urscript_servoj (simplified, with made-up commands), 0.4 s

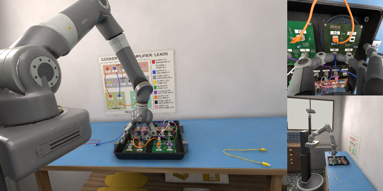R joints -13 48 -19 113 -127 -35 36, 529 0 48, -4 11 -99, -37 92 11, 5, tips 0 -15 158, 30 94 176, 0 13 160, -30 94 176. Torso joints 892. Base. Camera -128 -424 437, 85 50 -19, 49 -87 -8
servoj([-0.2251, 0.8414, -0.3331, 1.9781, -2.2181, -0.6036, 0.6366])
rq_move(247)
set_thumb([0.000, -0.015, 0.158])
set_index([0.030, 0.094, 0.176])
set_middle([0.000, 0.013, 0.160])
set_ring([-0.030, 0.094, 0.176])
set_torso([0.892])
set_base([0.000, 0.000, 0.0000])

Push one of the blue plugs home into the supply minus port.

servoj([-0.2294, 0.8387, -0.3401, 1.9765, -2.2220, -0.6194, 0.6462])
rq_move(255)
set_thumb([0.000, -0.014, 0.158])
set_index([0.030, 0.095, 0.176])
set_middle([0.000, 0.012, 0.160])
set_ring([-0.030, 0.095, 0.176])
set_base([0.000, 0.000, 0.0003])
